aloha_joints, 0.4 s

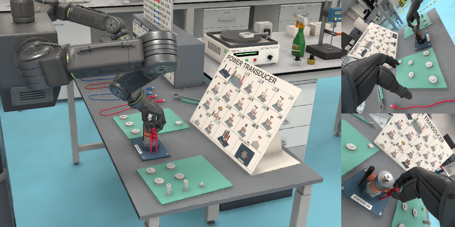R joints 104 26 -130 131 38 -73 122, 421 -74 101, 2 -2 -100, 100 0 2, 11, tips 12 28 105, 19 51 105, 5 52 105, -9 36 47, -19 36 43. L joints 111 78 -119 118 105 -45 -25, 443 259 183, 0 -1 -100, -54 84 -1, 76, tips 13 5 105, 20 -83 105, 5 -84 105, -8 -34 56, -17 -33 50. Torso joints 783. Base. Camera 9 -1325 753, 32 85 -41, 94 -35 2
[1.931, 1.364, -2.078, 2.065, 1.827, -0.791, -0.441, 0.94, 0.013, 0.005, 0.105, 0.020, -0.083, 0.105, 0.005, -0.084, 0.105, -0.008, -0.034, 0.056, -0.017, -0.033, 0.050, 1.809, 0.450, -2.267, 2.290, 0.658, -1.283, 2.127, 0.14, 0.012, 0.028, 0.105, 0.019, 0.051, 0.105, 0.005, 0.052, 0.105, -0.009, 0.036, 0.047, -0.019, 0.036, 0.043, 0.783, 0.000, 0.000, 0.000]

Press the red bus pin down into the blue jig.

[1.926, 1.364, -2.081, 2.065, 1.824, -0.785, -0.443, 0.94, 0.013, 0.005, 0.105, 0.020, -0.083, 0.105, 0.005, -0.084, 0.105, -0.008, -0.034, 0.056, -0.017, -0.033, 0.050, 1.856, 0.462, -2.258, 2.318, 0.698, -1.280, 2.117, 0.27, 0.012, 0.023, 0.105, 0.020, 0.056, 0.105, 0.005, 0.057, 0.105, -0.009, 0.034, 0.052, -0.018, 0.034, 0.048, 0.785, 0.000, 0.000, 0.000]
